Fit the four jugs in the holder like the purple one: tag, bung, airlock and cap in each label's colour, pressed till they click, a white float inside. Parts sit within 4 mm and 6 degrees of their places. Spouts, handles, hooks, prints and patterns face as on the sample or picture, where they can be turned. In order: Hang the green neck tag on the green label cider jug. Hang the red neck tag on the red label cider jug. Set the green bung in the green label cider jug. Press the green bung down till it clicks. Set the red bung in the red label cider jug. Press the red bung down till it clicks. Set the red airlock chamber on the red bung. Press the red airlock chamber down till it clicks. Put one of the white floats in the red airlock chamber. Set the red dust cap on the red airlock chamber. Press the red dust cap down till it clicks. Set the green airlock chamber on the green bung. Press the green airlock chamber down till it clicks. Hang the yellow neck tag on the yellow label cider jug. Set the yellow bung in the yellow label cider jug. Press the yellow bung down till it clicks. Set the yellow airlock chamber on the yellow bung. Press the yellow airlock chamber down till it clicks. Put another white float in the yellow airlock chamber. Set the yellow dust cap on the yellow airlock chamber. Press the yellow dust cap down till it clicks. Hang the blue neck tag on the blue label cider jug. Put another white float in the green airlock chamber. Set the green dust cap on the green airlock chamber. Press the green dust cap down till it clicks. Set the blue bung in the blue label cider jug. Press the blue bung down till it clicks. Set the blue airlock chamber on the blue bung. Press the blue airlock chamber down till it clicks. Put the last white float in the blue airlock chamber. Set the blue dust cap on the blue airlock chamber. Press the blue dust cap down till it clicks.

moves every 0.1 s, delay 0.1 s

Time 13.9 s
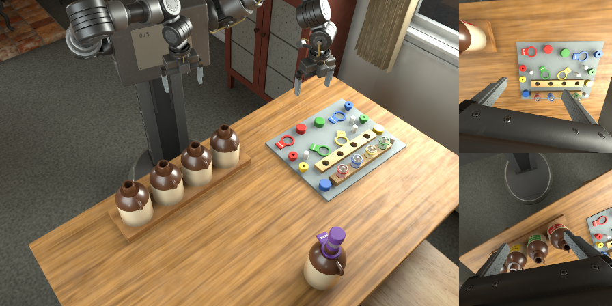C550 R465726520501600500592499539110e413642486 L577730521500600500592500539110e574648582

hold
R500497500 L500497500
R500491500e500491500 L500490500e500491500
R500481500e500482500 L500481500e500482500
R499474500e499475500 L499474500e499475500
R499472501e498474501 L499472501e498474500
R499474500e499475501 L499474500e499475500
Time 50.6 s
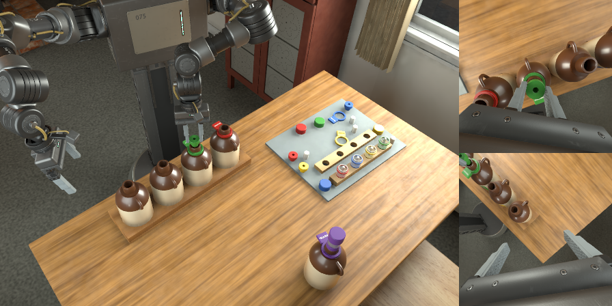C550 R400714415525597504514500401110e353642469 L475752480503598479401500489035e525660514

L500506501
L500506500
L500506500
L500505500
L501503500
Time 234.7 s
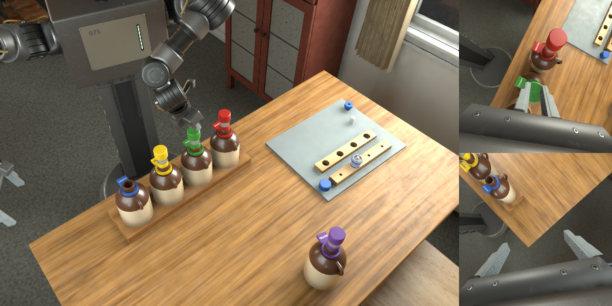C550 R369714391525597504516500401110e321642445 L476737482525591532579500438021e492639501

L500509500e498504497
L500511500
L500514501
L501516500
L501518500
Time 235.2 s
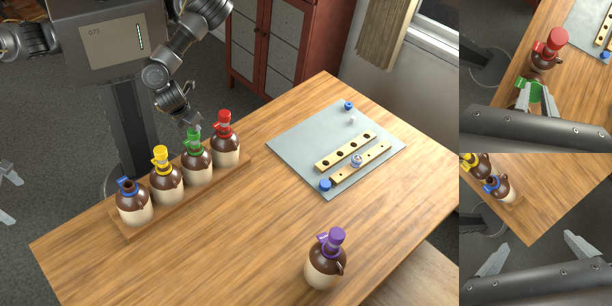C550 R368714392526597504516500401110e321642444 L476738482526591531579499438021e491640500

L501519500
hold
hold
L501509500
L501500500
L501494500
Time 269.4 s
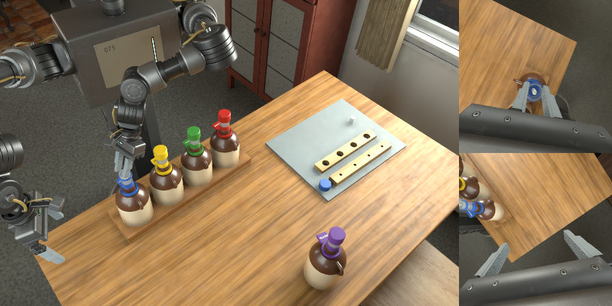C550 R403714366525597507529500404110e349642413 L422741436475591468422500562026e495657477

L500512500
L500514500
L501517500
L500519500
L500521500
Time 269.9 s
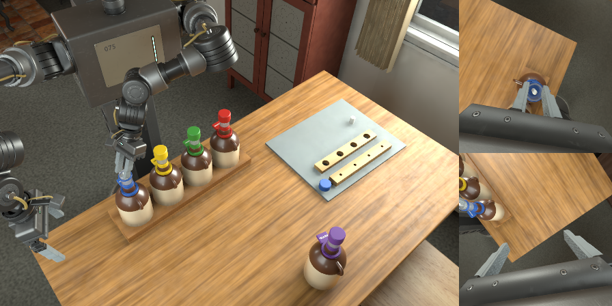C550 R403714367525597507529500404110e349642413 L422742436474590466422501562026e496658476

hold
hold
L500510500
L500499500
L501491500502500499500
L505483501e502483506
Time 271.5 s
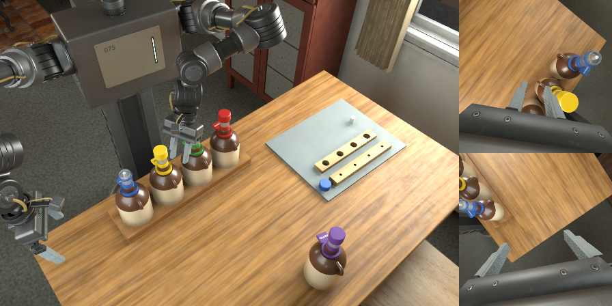C550 R403714366525597507529500404110e349642413 L472737448484593466409500541034e536652501

L568512522502489499500e543510544
L569512524502489499500e540511547
L567513525502489499500e538513549
L566513526501490499500e533513550
L566514527502489499500
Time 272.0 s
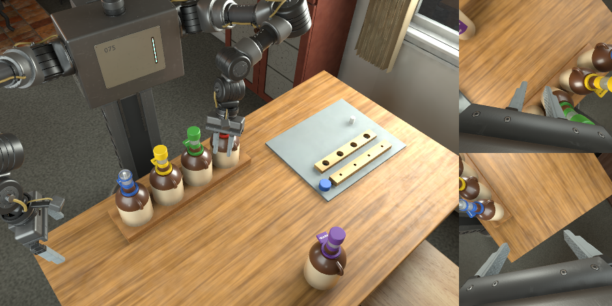C550 R403714366525597507529500404110e349642413 L505743459491594466403500524034e555658524

L565514528502489499500
L565515530502489499500
L565516532502489500500
L564516533502489500500e515515552
L563516534502489500500e510512548
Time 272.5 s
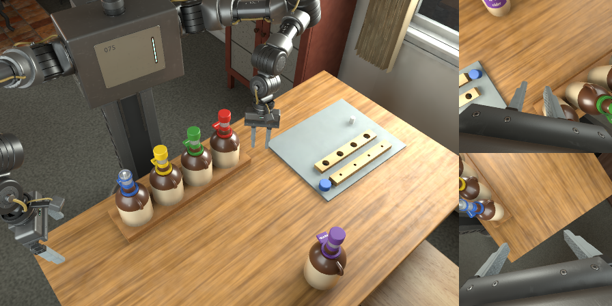C550 R403714366525597507529500404110e349642413 L536750473497595468400499507034e565666550

L562516535502489499500
L560517535502489499500
L559517537502489499500
L559518538502489500500
L558518540501489500500
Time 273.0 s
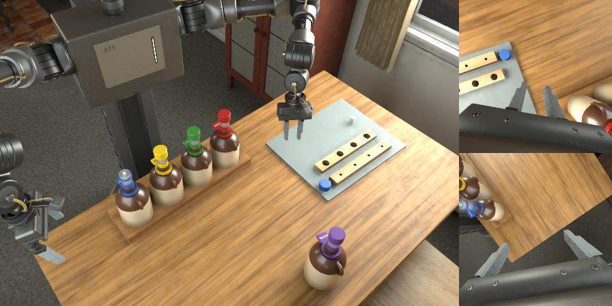C550 R403714366525597507529500404110e349642413 L565758490503596471401500489034e568673570

L557519540501489500500e498510530
L557519542502489500500
L556518542502489500500
L554519544502489500500
L553521545502489500500
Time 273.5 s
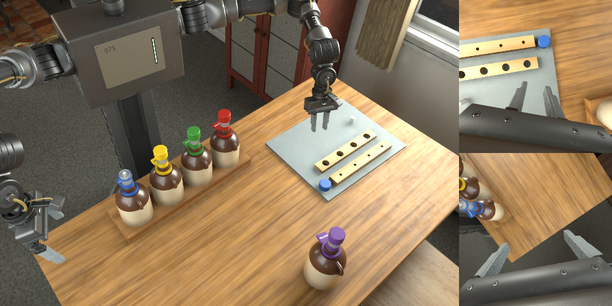C550 R403714366525597507529500404110e350642414 L592767510507596474404499471034e567679583

L552521546502489500500
L551521547502489500500
L550522548502489500500
L549523549502489500500
L546524548502489500500
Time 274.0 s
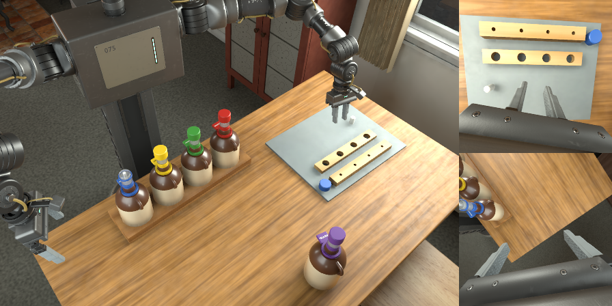C550 R403714366525597507529500404110e350642413 L617777533510597479411499454034e567684583

L544524547501489500500
L537523541501491500500
L530522534501493500500
L519518521501496500500
L510514512e499521484
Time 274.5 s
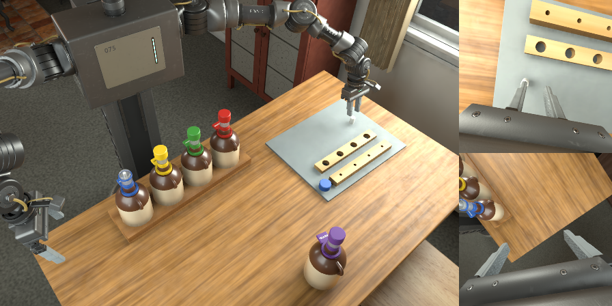C550 R404714366525597507529500404110e349642413 L635788553512598483419499442034e567695573

L504507504500499499500
L501503502
hold
hold
hold
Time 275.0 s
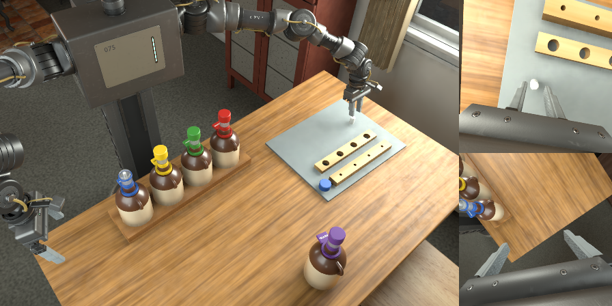C550 R403714366525597507529500404110e349642413 L637791555513598483420500441034e567698572

L501507500501499501500
L501514500
L501518500
L501515501
L500511500
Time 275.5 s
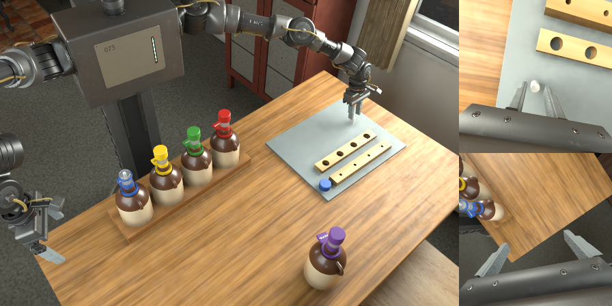C550 R404714366525597507529500404110e349642413 L637797555512598484420500440034e566704567

L500507500
hold
hold
hold
L500500501500500500481
hold
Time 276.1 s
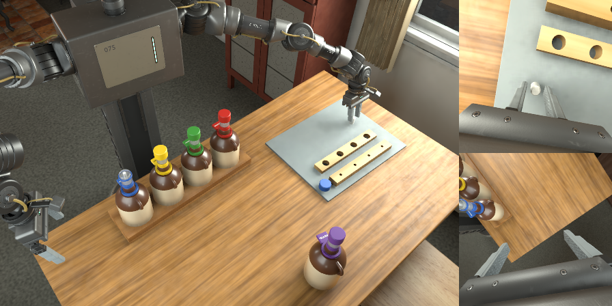C550 R403714366525597507529500404110e349642413 L637799555512598484420500440034e566707566

hold
hold
hold
hold
hold
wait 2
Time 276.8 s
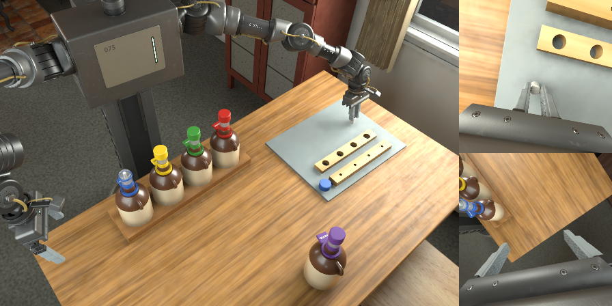C550 R403714366525597507529500404110e349642413 L637799555512598484420500440020e566707566

hold
L499498499500500500494
L497493497500501500500
L494486492500502500500
L483479480500505500500
L471474467500508500500
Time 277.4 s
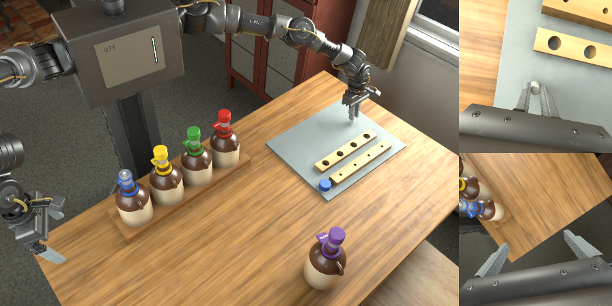C550 R404714366525597507529500404110e349642413 L635795552512598484419500442019e567699571

L460471457500511500500
L455472453500512500500
L452474451500513501500
L452476451500513501500
L450477452500513501500
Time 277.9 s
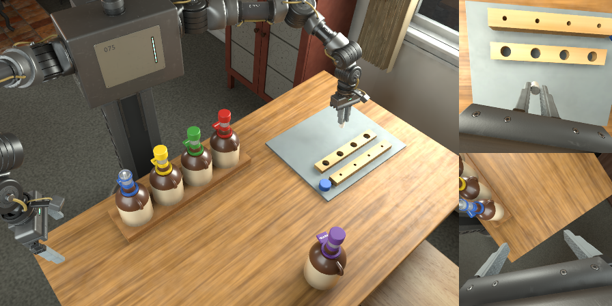C550 R403714366525597507529500404110e349642413 L614782530509598482409501459019e567687581

L449477453500513501500
L448478455500513501500
L446478455500513501500e502488485
L445479456500513501500e503487482
L445479457500513501500e502488476
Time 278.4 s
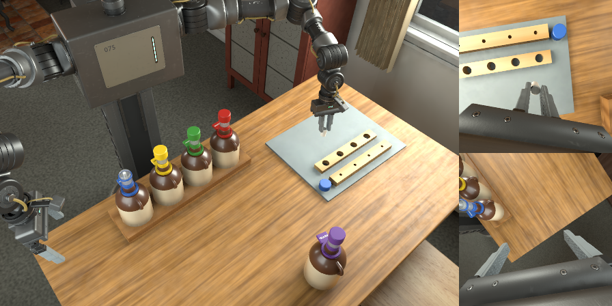C550 R403714366525597507529500404110e349642413 L589771509505598480402501479019e568682577

L444480458500513501500e502489473
L444480460500513500500e501490469
L443479461500513500500e500487466
L441480462500513501500e498486461
L441481463500513501500
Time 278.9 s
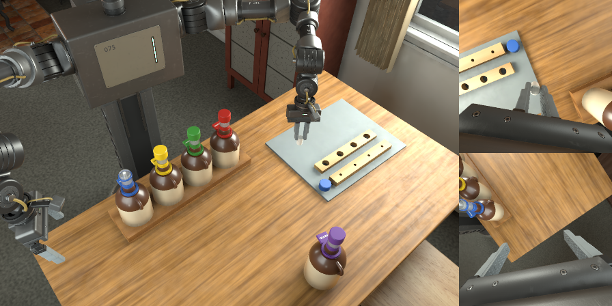C550 R403714366525597507529500404110e349642413 L563761489501598480400501500019e568676561

L440481464500513501500
L439481466500513501500
L439481468500513500500
L437481468500513500500e485483450
L437482469500513500500e480483447
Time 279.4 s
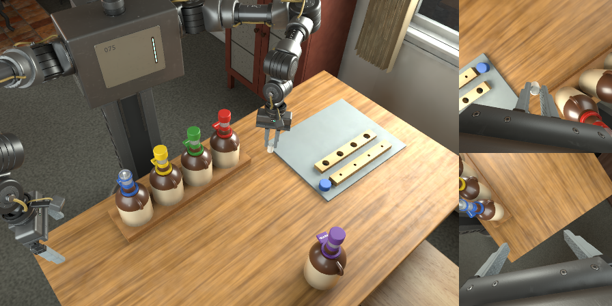C550 R404714366525597507529500404110e349642413 L533752473496598480402501522019e563669539

L437482470500513501500e477483449
L436483472500513501500e473484449
L436483474500512501500
L435483475500512500500
L435484476500512500500
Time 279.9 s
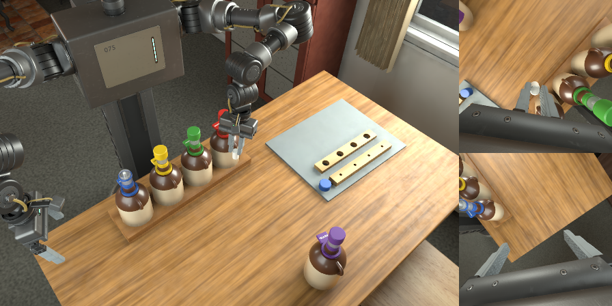C550 R403714366525597507529500404110e349642413 L503744459492598482409500542019e550661514

L434484476500513500500
L434485478500513500500
L433485479499513500500e452487460
L433485480499512501500e450486464
L433486481500512501500e447487467
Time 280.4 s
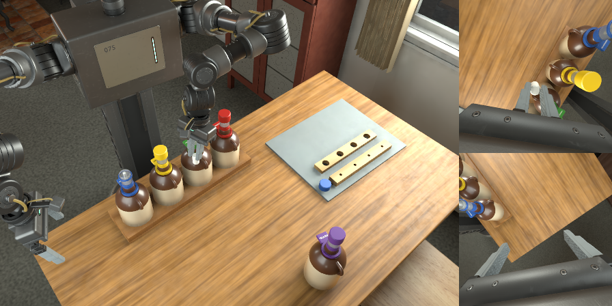C550 R403714366525597507529500404110e349642413 L471737448488598484420500560019e528655493

L431487482500512501500
L430488483500512500500
L432489484499512500500
L434491486499511500500
L441494489499510501500
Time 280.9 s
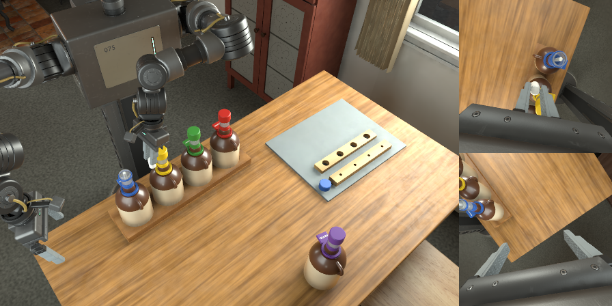C550 R403714366525597507529500404110e349642413 L439731440485598487433500574019e501651480

L452498492500508501500
L468502494500506500500
L481505496500503500500
L492504498
hold
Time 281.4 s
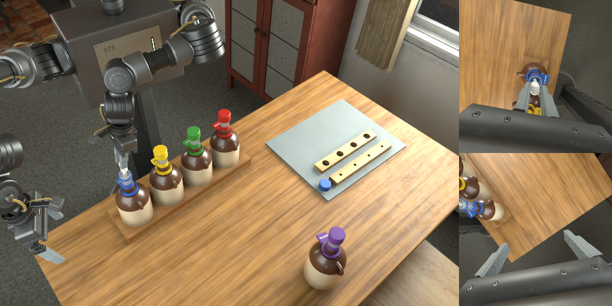C550 R403714366525597507529500404110e349642413 L423732437484598488440500580019e486652477

hold
L501500501
hold
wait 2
L500502500
L500504500500500499500
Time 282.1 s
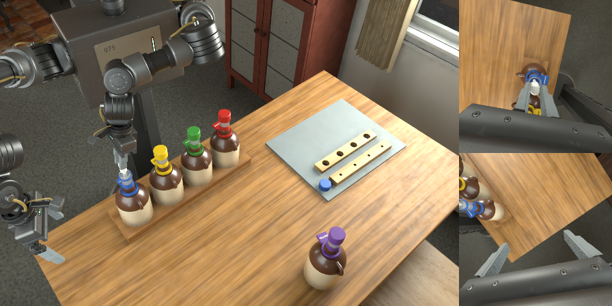C550 R403714366525597507529500404110e349642413 L423732437484598488440500580019e486652477

L500505501
L500506501
L500506501
L500507500
L500506500
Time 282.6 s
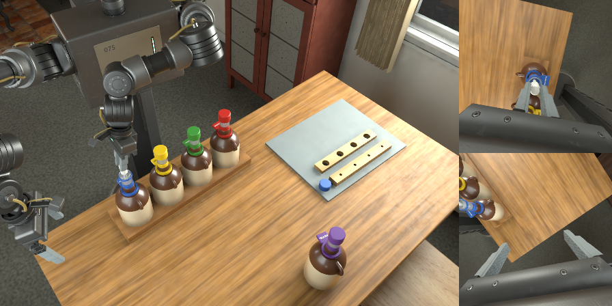C550 R403714366525597507529500404110e349642413 L423735437485598488440500580019e486654476

L500506500
L500506500
L500506500
L500506501
L500506501
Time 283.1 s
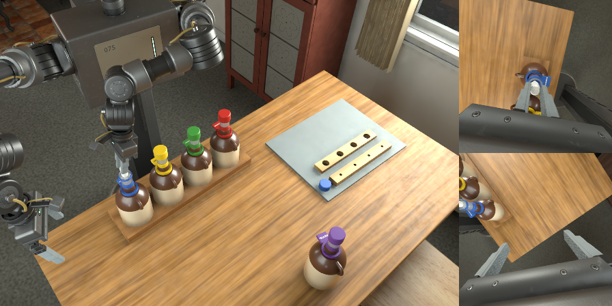C550 R403714366525597507529500404110e349642413 L423738437485598488440500580019e486656475

L500507501
L500506500
L500506500
L500506500
L500505500
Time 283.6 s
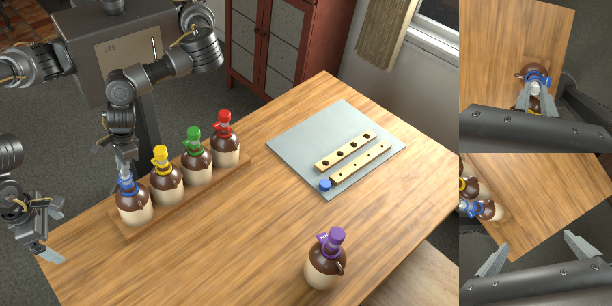C550 R403714366525597507529500404110e349642413 L423741437485598488440500580019e486658475

L500503500
hold
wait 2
L500500500500500500513
hold
hold
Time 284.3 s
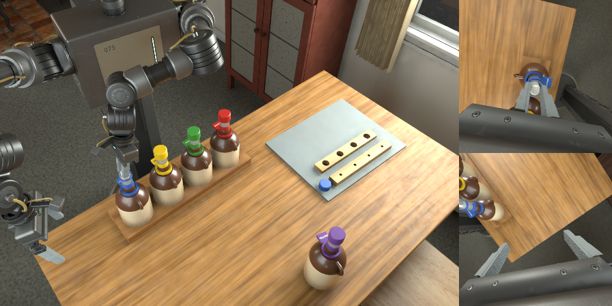C550 R403714366525597507529500404110e349642413 L423742437485598488440500580019e486659474

hold
hold
hold
L501496501
L501488501
L510478502500499500500
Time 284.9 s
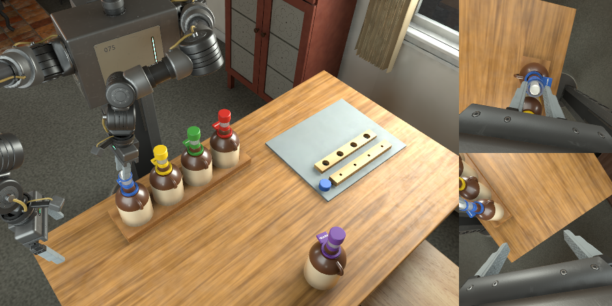C550 R403714366525597507529500404110e349642413 L423741437485598488440500580032e486657475

L525470505500497501500
L544473508499494502521
L559484512499492502500
L570497513498491502500
L572506514498491502500e566504527
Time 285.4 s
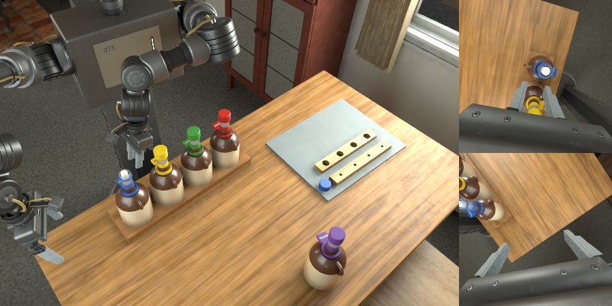C550 R403714366525597507529500404110e349642413 L440731441484598485433500575044e507652482

L571512513499491502500
L569515513499491501500
L569517513498491501500
L569519514498491501500
L569521514498491502500
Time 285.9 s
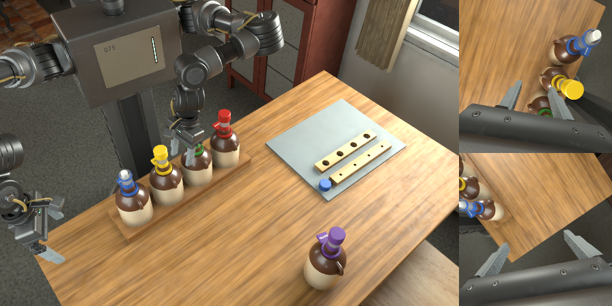C550 R403714366525597507529500404110e349642413 L474737447484596479423501564053e536659499

L568522513498491502500
L568523513498491501500e540520544
L567524512498491501500e535520544
L567525512498491501500e531519545
L567526513498491501500
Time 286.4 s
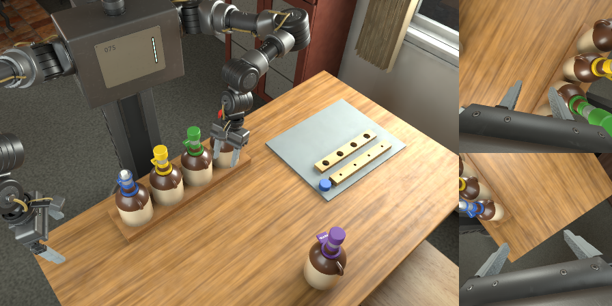C550 R403714366525597507529500404110e349642413 L507748453484595474414500552053e556669520

L567527513498491501500
L566527512498491501500
L566528512498491501500
L565528512498492500500
L566529512497491500500
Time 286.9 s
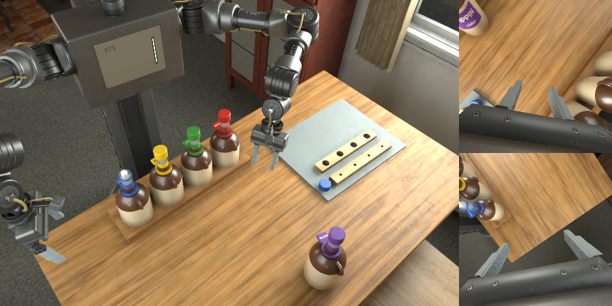C550 R404714366525597507529500404110e349642413 L539761459486594469408499539053e565679539

L566531513497491500500e507517525
L565532513497491501500e505516519
L565532512498492500500
L563533511498492500500
L561534511497492500500
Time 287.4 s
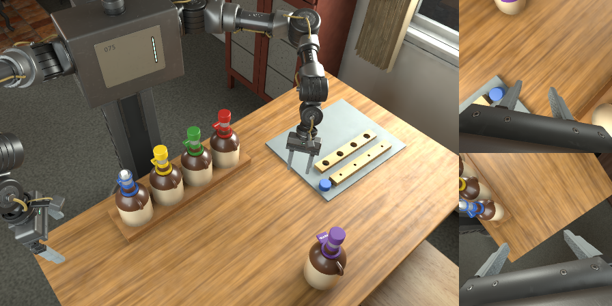C550 R404714367525597507529500404110e349642413 L570776465490593464403500526053e567688547

L555534510497492500500
L546531509498493500500
L533526505499495500500
L520519502
L509512500
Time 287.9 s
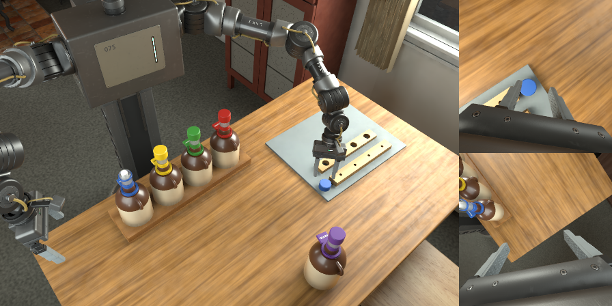C550 R404714367525597507529500404110e349642413 L593791470493592460401499515053e565698543

hold
hold
L500500500
L500500500
hold
hold
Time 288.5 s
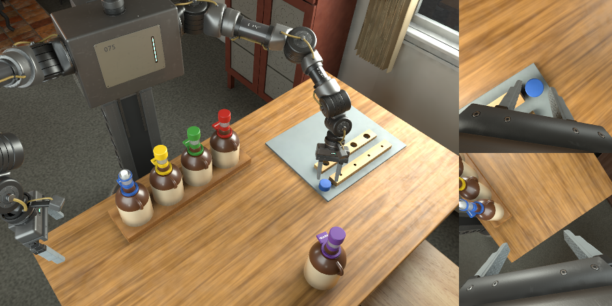C550 R403714366525597507529500404110e349642413 L594793470494592460401500515053e564699542

hold
L500508501499499500500
L500515501
L500520501
L500517499
L500513500500500499500
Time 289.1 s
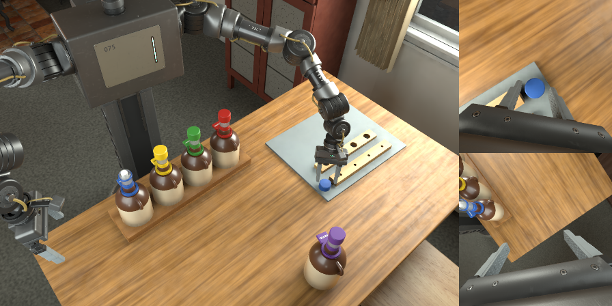C550 R404714366525597507529500404110e349642413 L594799470494591459401500514053e563703541

L500507500
L500503501
hold
hold
hold
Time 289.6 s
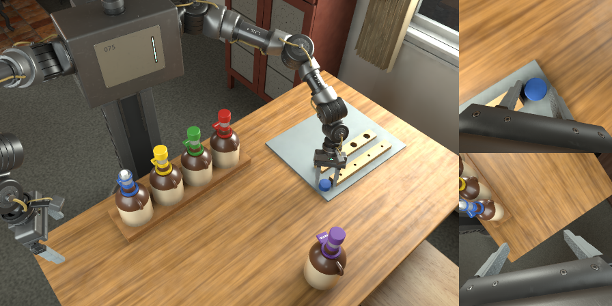C550 R403714366525597507529500404110e349642413 L594802470495591459401501514053e563705540

L500500500500500500483
hold
hold
hold
hold
hold
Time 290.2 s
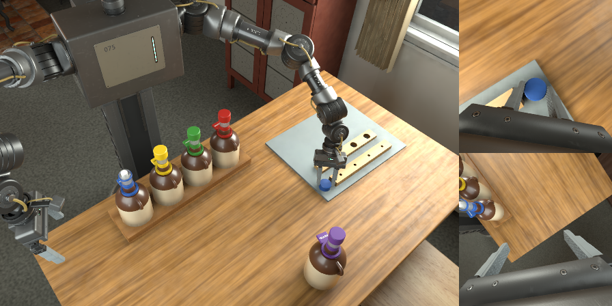C550 R403714366525597507529500404110e349642413 L594802470495591459401501514042e563705540

L498496500500500500492
L496489499
L485479497499501500500
L470470494499503501500
L455463492499504501500
L444460490499505501500
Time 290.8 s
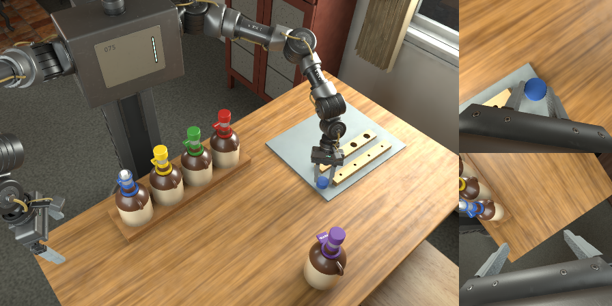C550 R404714366525597507529500404110e349642413 L587793469494591459401500516042e566697547

L439462489498506501500
L438464488498506501500e503480506
L437465488498506501500
L436465488499506501500
L436466488498506501500
